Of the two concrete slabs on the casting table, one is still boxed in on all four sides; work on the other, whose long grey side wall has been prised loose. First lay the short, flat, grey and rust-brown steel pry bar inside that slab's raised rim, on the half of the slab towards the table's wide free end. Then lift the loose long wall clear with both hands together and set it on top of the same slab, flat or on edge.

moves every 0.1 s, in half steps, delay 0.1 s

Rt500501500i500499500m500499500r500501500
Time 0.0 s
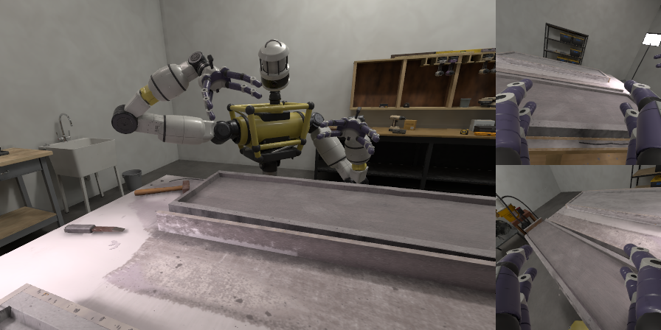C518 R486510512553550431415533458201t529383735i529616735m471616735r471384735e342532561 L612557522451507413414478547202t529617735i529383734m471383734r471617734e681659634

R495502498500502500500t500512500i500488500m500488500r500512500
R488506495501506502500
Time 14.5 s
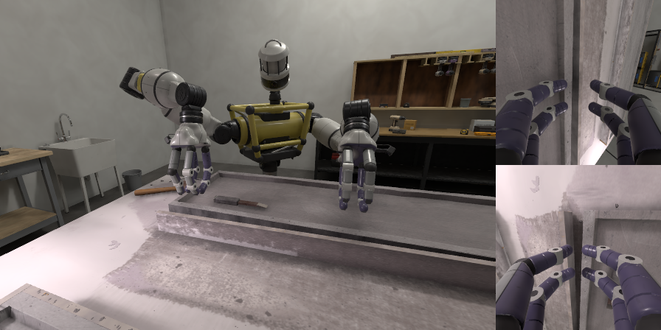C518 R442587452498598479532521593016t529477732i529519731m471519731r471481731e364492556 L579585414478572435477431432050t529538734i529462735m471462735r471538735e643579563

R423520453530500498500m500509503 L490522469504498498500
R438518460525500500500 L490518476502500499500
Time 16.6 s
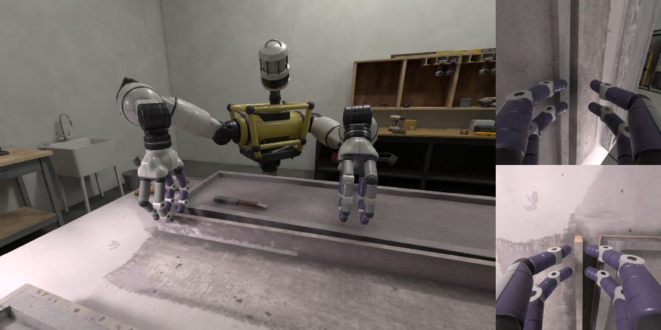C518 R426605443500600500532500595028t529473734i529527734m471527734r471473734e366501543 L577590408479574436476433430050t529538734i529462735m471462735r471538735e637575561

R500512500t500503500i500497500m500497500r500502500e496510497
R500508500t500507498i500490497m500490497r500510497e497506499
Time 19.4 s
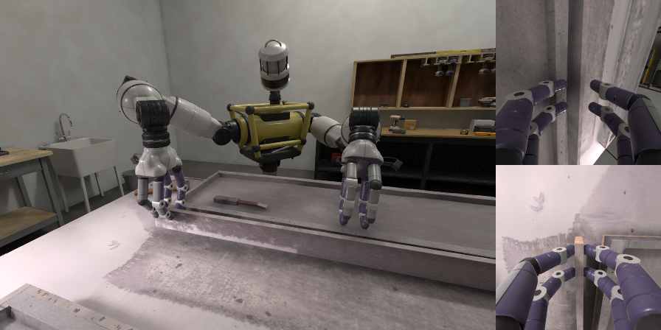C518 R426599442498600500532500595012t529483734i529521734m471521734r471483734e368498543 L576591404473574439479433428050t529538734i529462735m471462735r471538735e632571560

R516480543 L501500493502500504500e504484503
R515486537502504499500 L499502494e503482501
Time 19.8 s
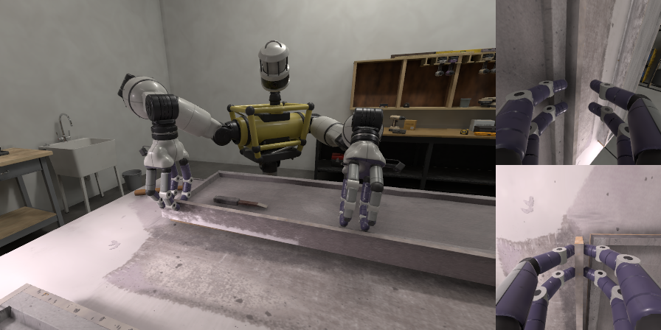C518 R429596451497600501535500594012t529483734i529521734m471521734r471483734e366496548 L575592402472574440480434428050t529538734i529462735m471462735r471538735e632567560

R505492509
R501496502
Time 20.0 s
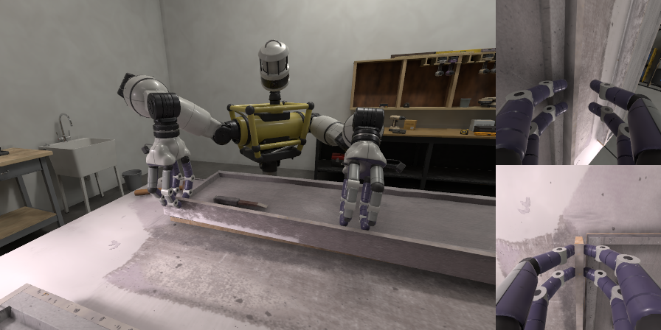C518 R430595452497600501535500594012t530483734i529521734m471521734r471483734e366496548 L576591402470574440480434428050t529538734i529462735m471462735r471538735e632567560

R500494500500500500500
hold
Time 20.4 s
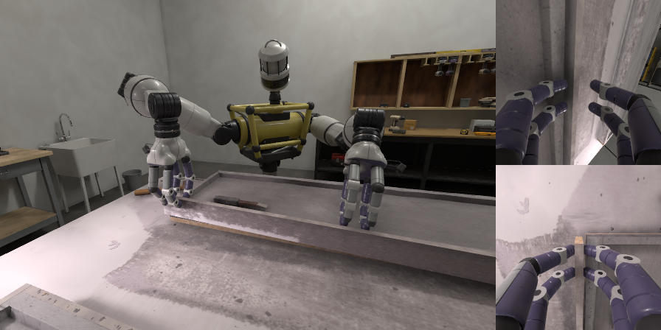C518 R430595452497600501535500594012t530483734i529521734m471521734r471483734e366496548 L576591402470574440480433428050t529538734i529462735m471462735r471538735e632567560

hold
hold
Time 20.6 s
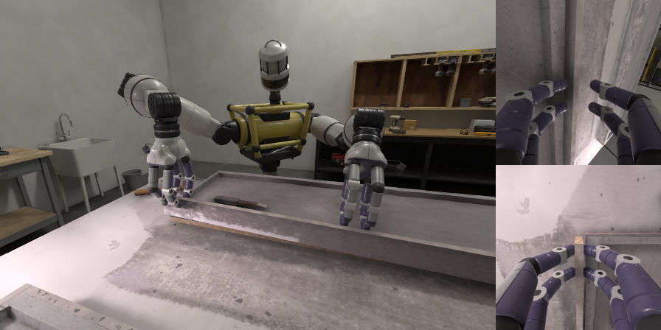C518 R430595452497600501535500594012t530483734i529521734m471521734r471483734e366496548 L576592402470574440480433428050t529538734i529462735m471462735r471538735e632567560

hold
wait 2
Le514484501
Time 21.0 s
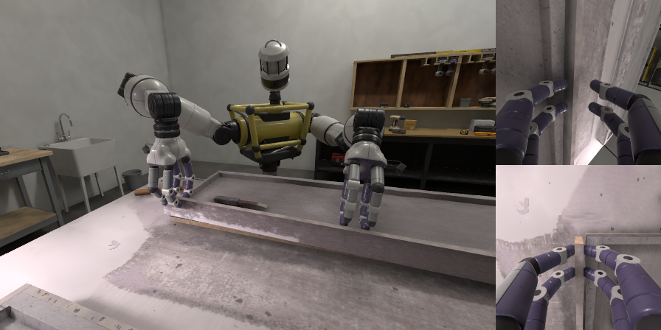C518 R430595452497600501535500594012t530483734i529521734m471521734r471483734e366496548 L576592402470574440480433428050t529538734i529462735m471462735r471538735e632567560

Le524472503
Le524470503
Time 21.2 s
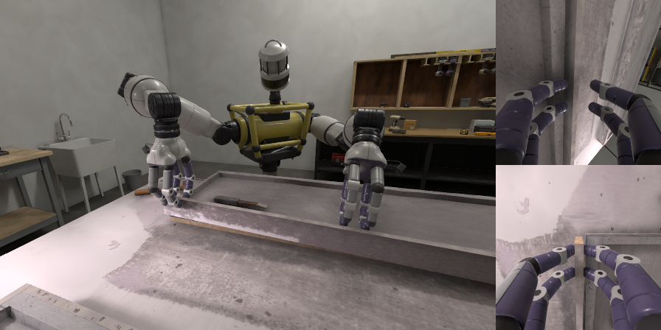C518 R430595452497600501535500594012t530483734i529521734m471521734r471483734e366495548 L575592402471574439480433428050t529538734i529462735m471462735r471538735e635564560

Le519472501
R500496500e499500503 L501500502e517470502
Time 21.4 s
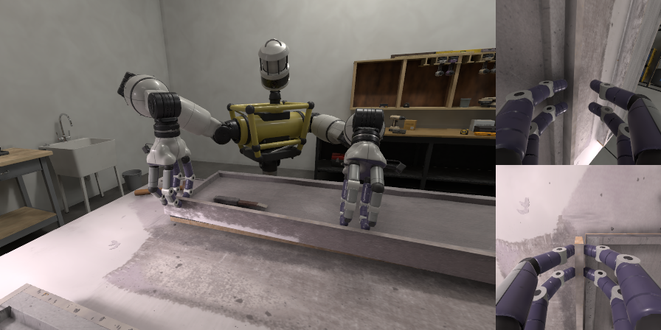C518 R430596452497600501535500594012t530483734i529521734m471521734r471483734e366496548 L575592402471574439480433428050t529538734i529462735m471462735r471538735e637562560

Re497504499 Le515466503
Le514468504
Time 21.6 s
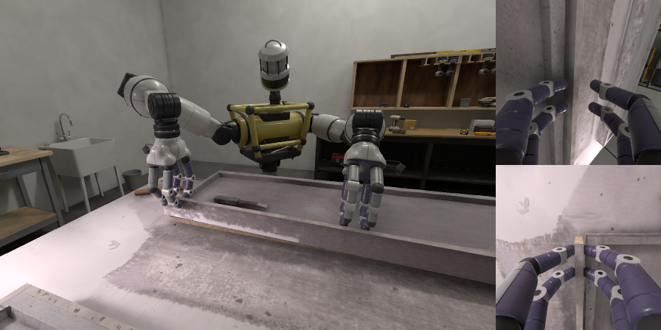C518 R430596452497600501535500594012t530483734i529521734m471521734r471483734e366496548 L575592402471574439480433428050t529538734i529462735m471462735r471538735e638558561

Le510468502
Le508468502
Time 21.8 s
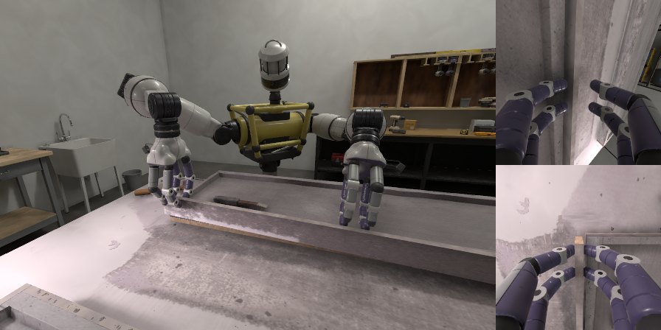C518 R430596452497600501535500594012t530483734i529521734m471521734r471483734e366497548 L575592402471574439480433428050t529538734i529462735m471462735r471538735e640555561

R503482501 L502498499
R503470501501500502500 L500502496
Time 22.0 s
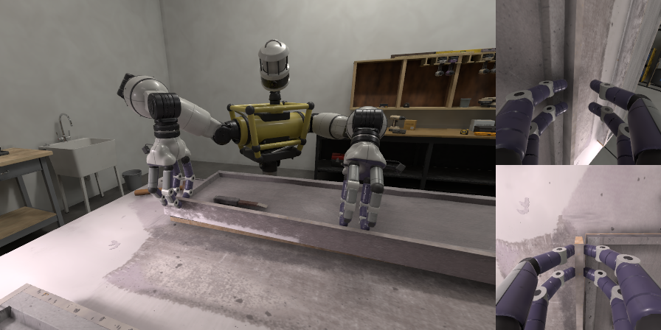C518 R430595452497600501535500594012t530483734i529521734m471521734r471483734e366496548 L575592402471574439480433428050t529538734i529462735m471462735r471538735e640552561

R505452497 L497504490
R507436496500500504500 L496502488
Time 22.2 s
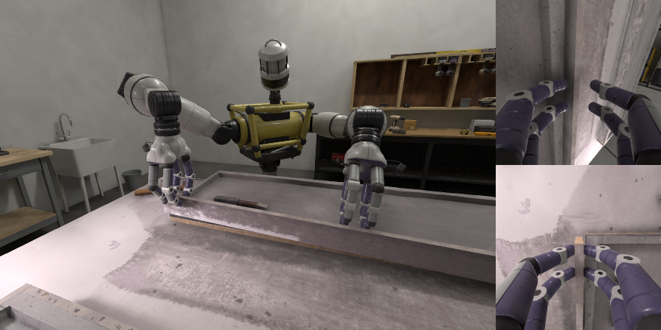C518 R430592452496600502535500594012t530483734i529521734m471521734r471483734e368494548 L575592401470574440480433428050t529538734i529462735m471462735r471538735e638552561

R511426499501500506500 L496500493
R511422499 Lt500497501i500504500m500504500r500496500
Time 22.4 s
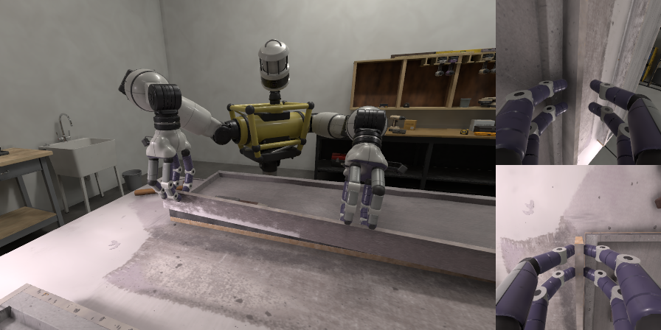C518 R431585452494600502535500594012t530483734i529521734m471521734r471483734e372489548 L575592400470574440479434428050t529538734i529462735m471462735r471538735e635552561

R507440496502500504500 L504500498t500496501i500505500m500505500r500495500
R505456497 Lt500495500i500505500m500505500r500495500
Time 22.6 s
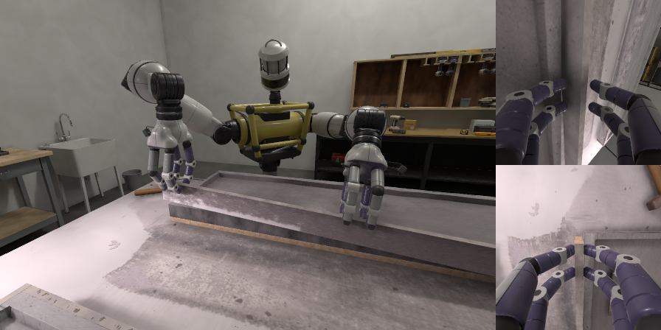C518 R432577452493600502535500594012t530483734i529521734m471521734r471483734e374486548 L575593400470574440480434428047t529536735i529464735m471464735r471536735e635552561

R504476500 Lt500494500i500505500m500505500r500495500
R500488500498500501500 Lt500494500i500505500m500505500r500495500
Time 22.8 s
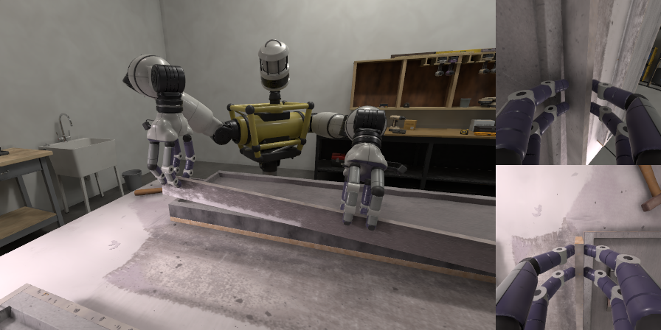C518 R432574452492600503535500594012t530483734i529521734m471521734r471483734e376484548 L575593399470574440480434428041t529533735i529467735m471467735r471533735e635552561

R499496503492500502500 Lt500500499i500505500m500505500r500495500
R502496508487500505500 Lt500501499i500505500m500501500r500495500
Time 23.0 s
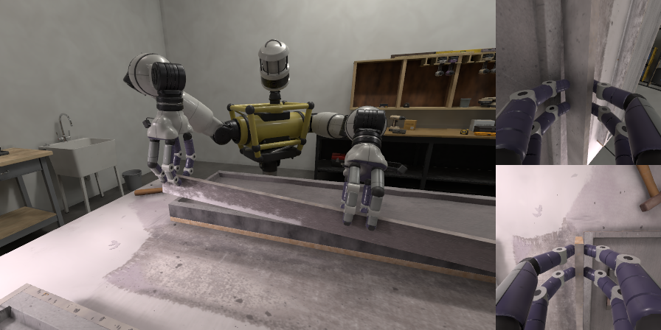C518 R432574451491600502535501594012t529483734i529521734m471521734r471483734e375484549 L575592399470574440479433428036t529532735i529470735m471470735r471530735e635552561

R505494513480500506500 L501498502i500500499r500495500
R507494514477498508500 Li500499500r500495500
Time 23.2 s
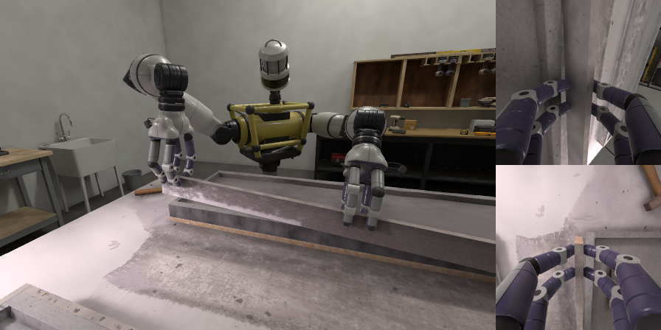C518 R432574452489599497535507594012t529483734i529521734m471521734r471483734e373483553 L575593400470574440479434428035t529533734i529472735m471471735r471527735e635552561

R506496515475498509500 Lr500494500
R506496515475500509500 Lr500494500
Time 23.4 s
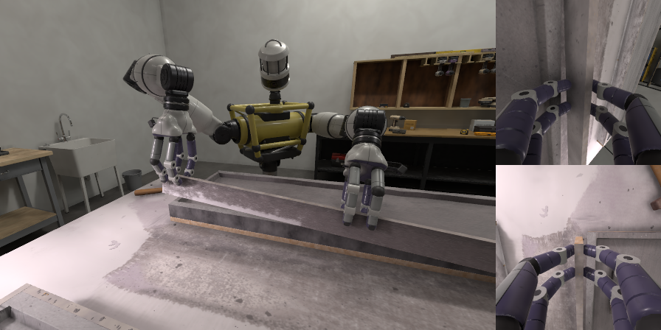C518 R433574453486598488533516593012t529483734i529521734m471521734r471483734e372482557 L575592400470574440480433428036t529533734i529471735m471470735r471524735e635552561

R505494513479500507500 Lt500498500i500504499m500504499r500496499
R504494512487498505500t500525488i500462482m500462482r500536481 Lt500488496i500519493m500519493r500483492
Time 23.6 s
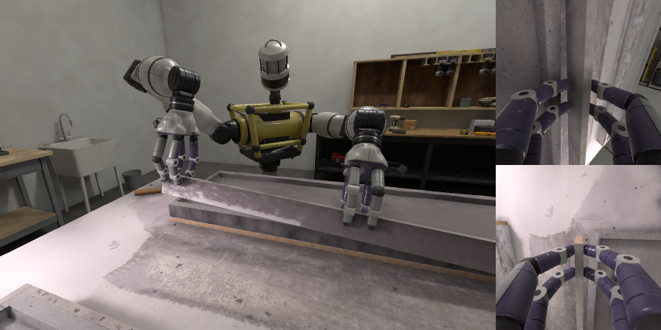C518 R433574454483596479533526591012t529483734i529521734m471521734r471483734e370481562 L575592399470574440480433428036t529533734i529471735m471470735r471522735e635552561

R503496505492500502500 Lt500478492i500532487m500532487r500470485
Lt500477490i500534484m500535484r500464481
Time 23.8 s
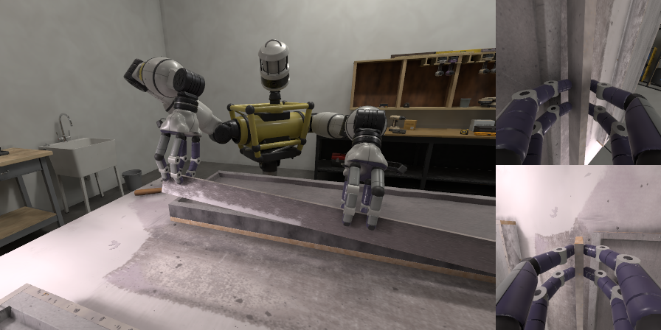C518 R433574455481595474531531590012t529483734i529521734m471521734r471483734e370480563 L575592400470574440480433428021t529525732i529478732m471478732r471520734e635552561

Lt500483493i500529486m500531486r500464482
hold
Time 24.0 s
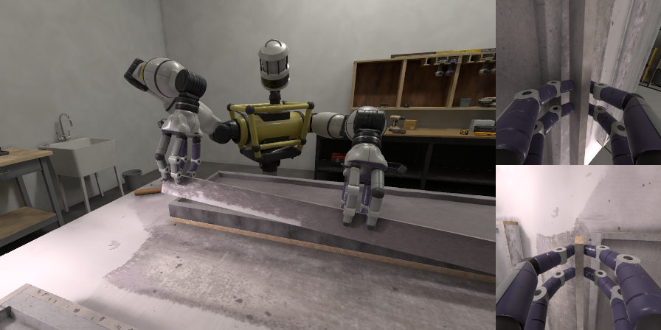C518 R433574455481594473532532589012t529483734i529521735m471521735r471483734e370480563 L575593399470574440480434428016t529522731i529481731m471480732r471520733e635552560

R500494500502500499500 Li500528487
hold
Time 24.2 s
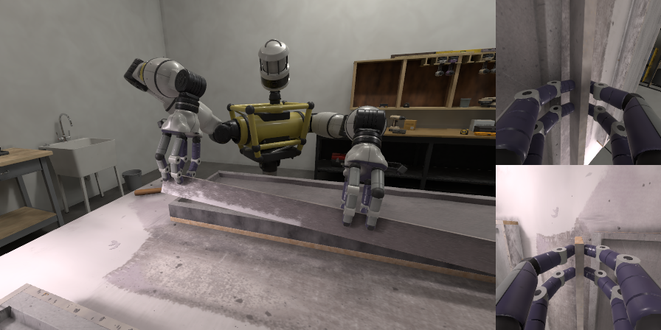C518 R433574455481595474532531589012t529484734i529521735m471521735r471483734e370480563 L575593400471575440480434428016t529522731i529481731m471480732r471520733e634552560

hold
hold
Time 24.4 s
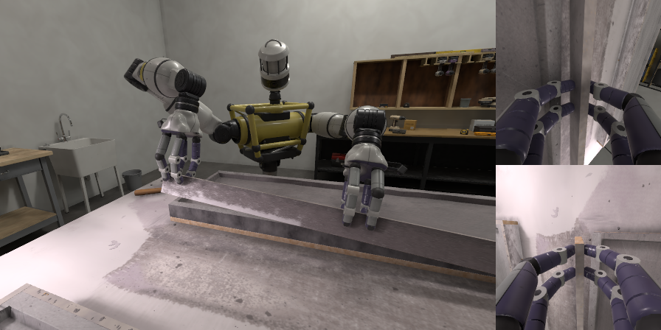C518 R433574455481595474532531590012t529484734i529521735m471521735r471483734e370480563 L575593399471575440480434428015t529522731i529481731m471480732r471520734e634552560

R499494503499500498500 L501494502497502499500
R499492503 L501486502
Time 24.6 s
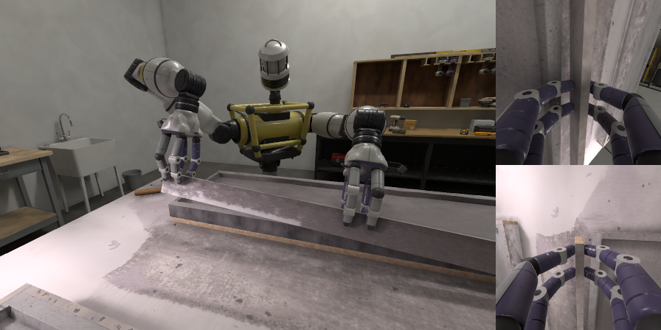C518 R433574455481595474532531590012t529484734i529521735m471521735r471483734e370480563 L575592399471575440480434428015t529522731i529481731m471480732r471520734e634552560

R499490503498500496500 L501474502496502497500
R497490504500500496500 L502462504494502497500
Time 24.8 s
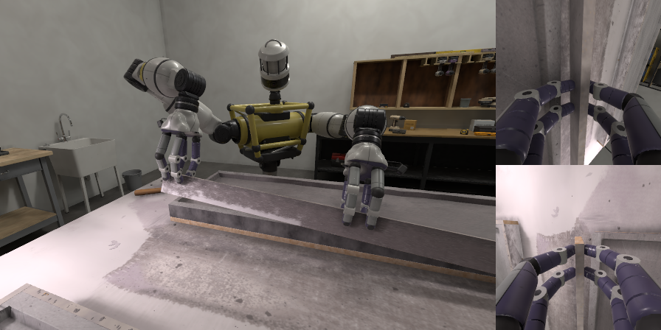C518 R433573455481594473532532589012t529484733i529521735m471521735r471484734e369480564 L575592399471575441479434428015t529521731i529481731m471480732r471520734e634551560

R497490506499500494500 L500448504493502495500
R497490506498502492500t500523489i500461481m500460480r500534482 L501438506492502493500
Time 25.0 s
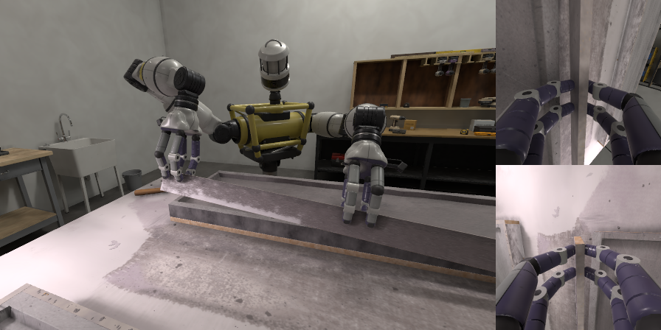C518 R433572455482595473532532589012t529484733i529522735m471522735r471484733e369481565 L575589400472575440478434428015t530520731i529480732m471480732r471519733e634549561

R496492509499502489500 L499434507492502493500
R495492512499500489500 L500430513493502495500
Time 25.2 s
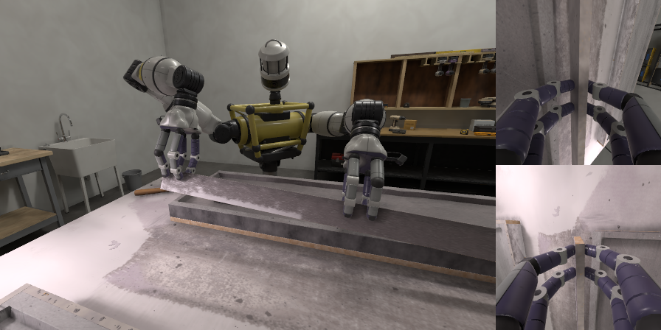C518 R433570456485595472533532589012t529484733i529522735m471522735r471484733e367482566 L575583400474574438477433429015t530520731i529480732m471480732r471519733e634546561

R497494520502500490500 L501440522497502495500
R497494533504500491500 L501452536503502494500
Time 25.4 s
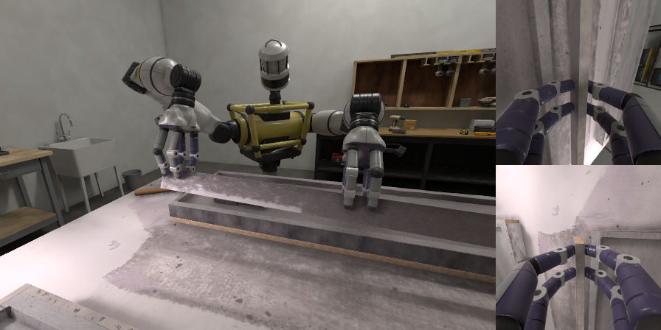C518 R433569457487595472534531589012t529484733i529522735m471522735r471484733e364484569 L575577402476575438475433430015t530520731i529480731m471480732r471519733e636543562

R497496549510500493500 L500466552511504492500
R497498563512500493500e473526521 L499474566516504492500
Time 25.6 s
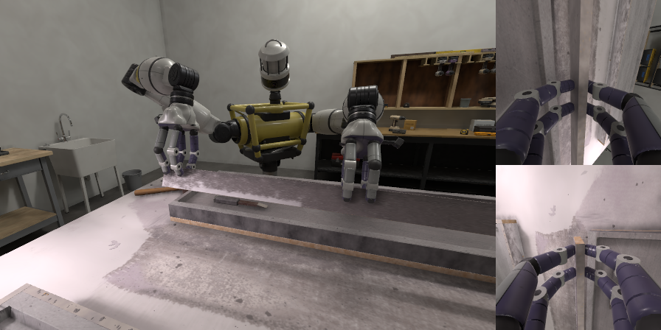C518 R432569462489596474534528590012t529484733i529522735m471522735r471484733e361485571 L575575407478578441473437427015t529520731i529480732m471480732r471519733e637540562

R498500573514500493500e470528525 L500478577520502491500r500466483
R497502581516500492500e473524530 L500484586527502490500
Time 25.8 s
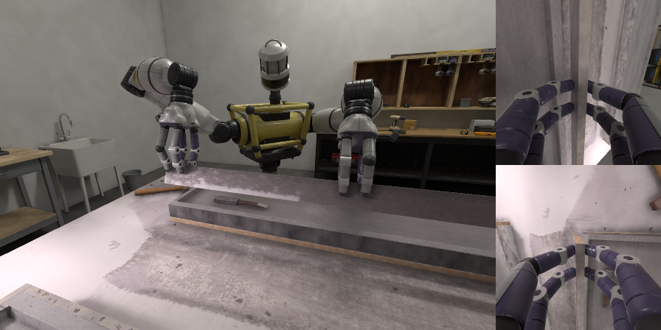C518 R432569470491597477534524591012t529484733i529522735m471522735r471484733e358489575 L575574416481583447471444423014t529520731i529480732m471480732r471518733e639537563

R496504582517500493500 L498484587527502490500
R497508583519500492500 L498488587528502489500
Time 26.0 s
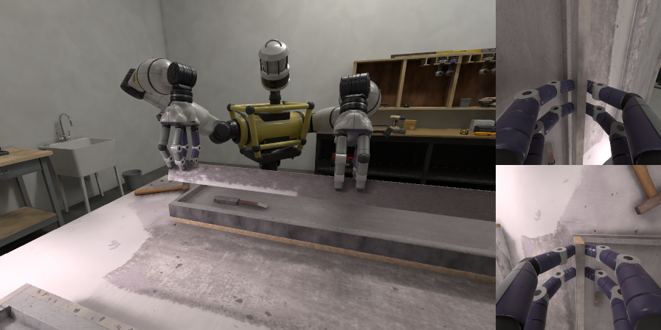C518 R432569479493598482535519592012t529484733i529522735m471522735r471484733e355490579 L575574425483587454470452418014t529520731i529480732m471480732r471518733e640534564

R499510584519500492500 L500492586530504489500
R497512583519502492500 L498494582530504489500
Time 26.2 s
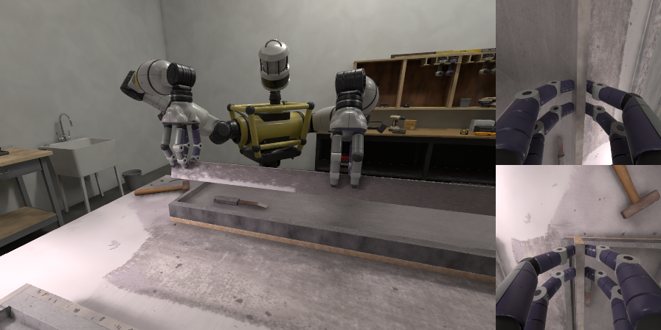C518 R432570488495599487535514593012t529484733i529522735m471522735r471484733e353493583 L575574434487592463468461414014t529519731i529480732m471480732r471518733e640532565

R496514579517502493500 L498498578530502489500
R498518573515500494500 L497502572528502489500
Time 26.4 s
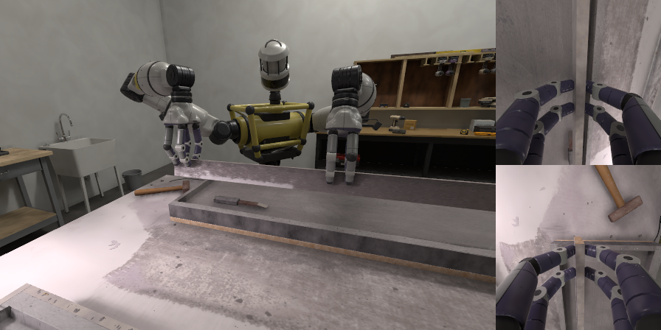C518 R432571497497600492535508593012t529484733i529522735m471522735r471484733e350495587 L575575443490596472467470410013t529519731i529480732m471480732r471518733e638530565

R498526560513500495500 L498508560523502492500
R500532547512500496500 L500516547520502494500
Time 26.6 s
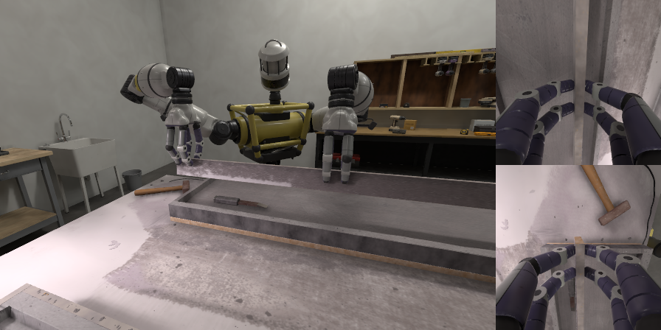C518 R431573504499600496535504593012t529484733i529522735m471522735r471484733e348497590 L574577450493598479466478409013t529519731i529481732m471480732r471518733e638530565

R502530529 L502518530515502494500
R500528518505500497500 L500516518510502497500
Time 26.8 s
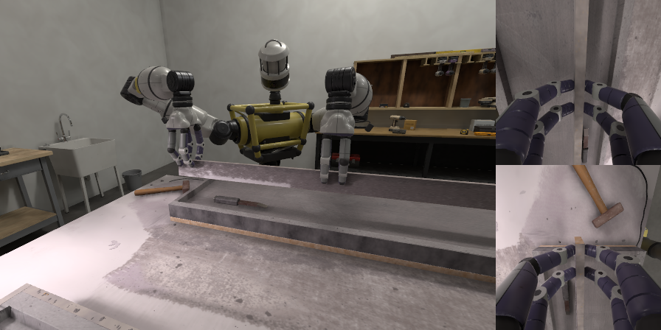C518 R432577507499600498535502594012t529484733i529522735m471521735r471484733e347498591 L575581454495599484466483408013t529519731i529481732m471480732r471518733e637531564

R498522510 L499506512506502499500
R501514506 L501500506
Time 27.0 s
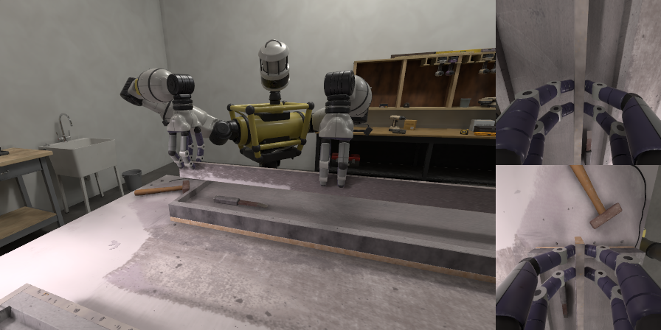C518 R432579508500600499535500594012t529484733i529522735m471521735r471484733e347499591 L575583455495599486466485407013t529519731i529481732m471480732r471518733e637532564

hold
R499502503
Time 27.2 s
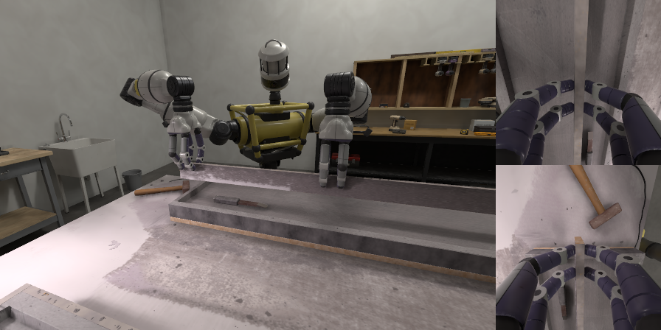C518 R432580509500600500535500594012t529484733i529522735m471521735r471484733e347499591 L575584455495599486465486407013t529519731i529481732m471480732r471518733e637532564

R498500501
L500486504
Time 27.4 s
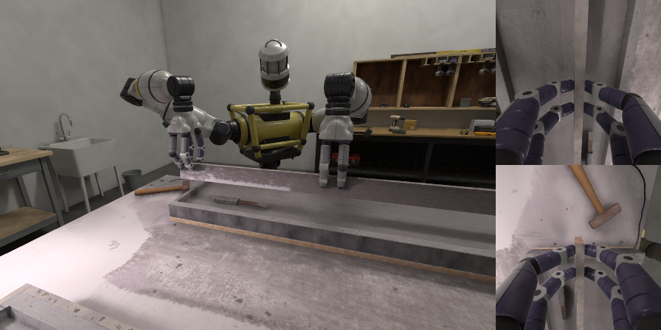C518 R432580509500600500535500594012t529484733i529522735m471521735r471484733e347499591 L575584455495599487465486407013t529519731i529481732m471480732r471518733e637532564

R498500501500500500500
hold
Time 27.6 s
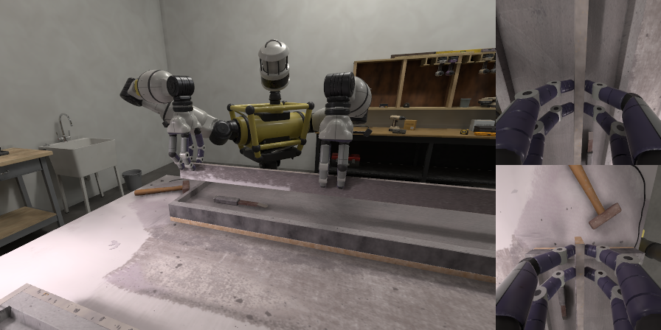C518 R432579509500600500535500594012t529484733i529522735m471521735r471484733e347499591 L575583455495599487465486407013t529519731i529481732m471480732r471518733e637532564

hold
hold
R499506503 L501496502503502501500
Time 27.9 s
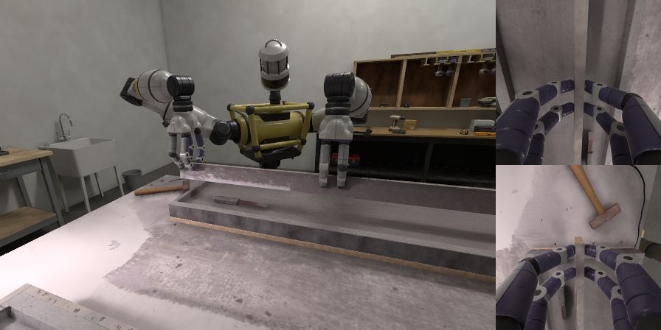C518 R432579509500600500535500594012t529484733i529522735m471521735r471484733e347499591 L575583455495599487465486407013t529519731i529481732m471480732r471518733e637532564

R501510502502500499500 L501504502504502500500
R500518500506500499500 L499516503506502499500
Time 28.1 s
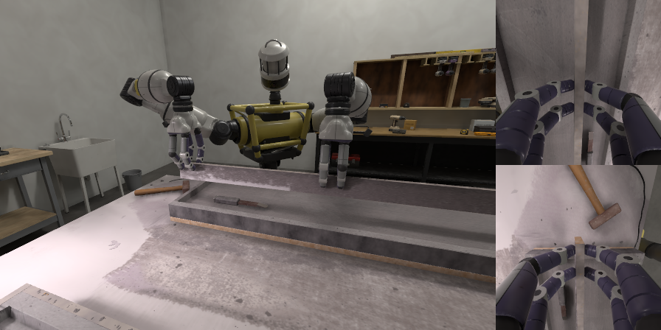C518 R432580509500600500535500594012t529484733i529522735m471521735r471484733e347499590 L575584455495599488465487407013t529519731i529481732m471480732r471518733e635533564

R497522499508502498500i500460480r500533483 L499522503506502499500
R498522501508502498500 L499522503506502499500
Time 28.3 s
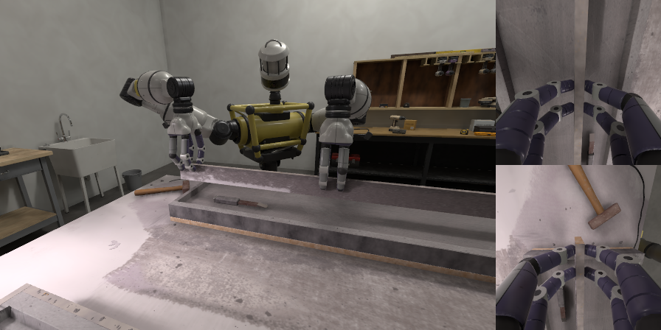C518 R432582509500600503535497593012t529484733i529522735m471521735r471484733e347500588 L575588455496599490465489407013t529519731i529481732m471480732r471518733e634535563

R499520503505500497500 L502516504504502500500
R501514502502500499500 L502516504
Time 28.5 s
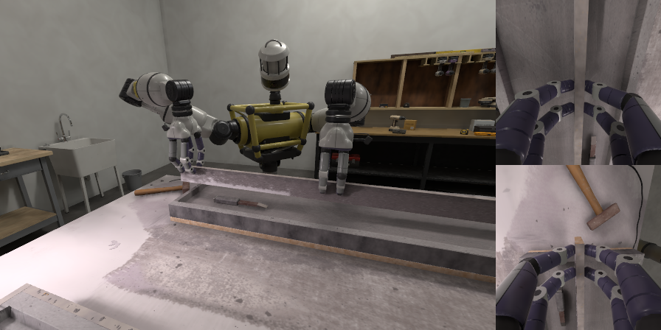C518 R432585509501600507536493593012t529484733i529522735m471521735r471484733e347501586 L575590455496600492465491407013t529519731i529481731m471481732r471519733e632536563

R500510500 L501516502
R500504500 L501514502
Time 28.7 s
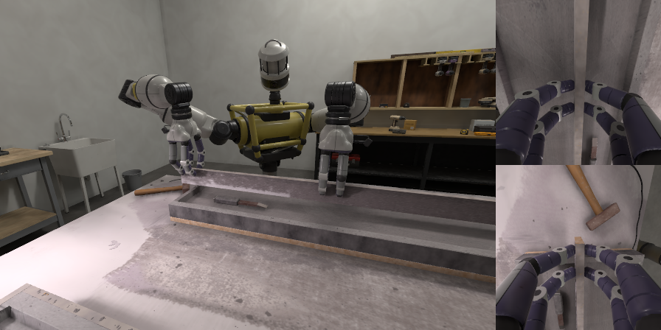C518 R432587509501600507536493593012t529484733i529522735m471521735r471484733e346502586 L575592455496600493465492407013t529520731i529481731m471481732r471519733e633536562

R500500500 L501512502
hold
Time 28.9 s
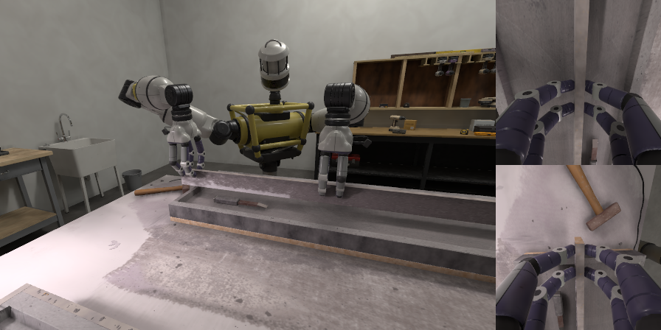C518 R432588509502600507536493593012t529484733i529522735m471521735r471484733e346502586 L575592456496600492465492407013t529520730i529481731m471481731r471519733e633536562

R501498497
hold
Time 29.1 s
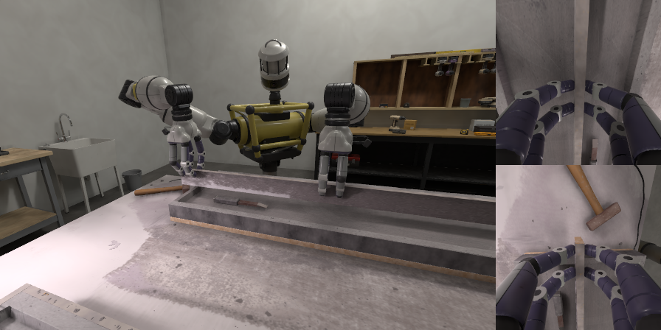C518 R432588509501600507536493593012t529484733i529522735m471521735r471484733e346502586 L575592456496600492465492407013t529520730i529481731m471481731r471519733e633536562

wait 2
R502502499t500512495i500479491m500478491r500517493 L501514502t500493497i500514494m500515494r500482492
R501500497t500499500i500499500m500499500r500501500 L501508502t500499500i500501500m500501500r500499500
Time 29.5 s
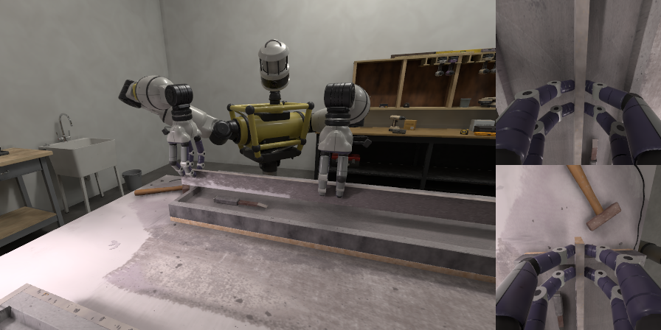C518 R432588509501600507536493593012t529484733i529522735m471522735r471484733e346502586 L575592456496600492465492407013t529520731i529481731m471481731r471519733e633536562

Rt500498500i500502500m500502500r500498500 L502506499t500502500i500498500m500498500r500502500
R501500497t500499500i500501500m500501500r500500499 L502504499t500500499i500499500m500499500r500499500
